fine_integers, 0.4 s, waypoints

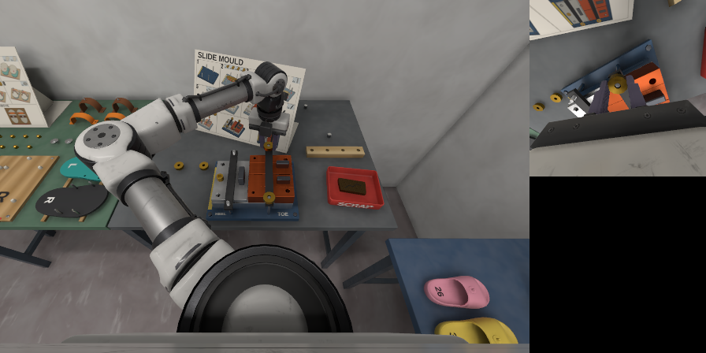R 731 -12 105, 1 0 -100, -27 -96 0, 31. Base. Head 0 54. Camera 243 0 608, 58 0 -81, 0 -100 0
73140,-1197,10506,-31082,4313,-94,3077,0,0,0,9,9487

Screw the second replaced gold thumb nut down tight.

73143,-1309,10510,-30992,4879,-96,4475,-4,-3,-1,-14,9482
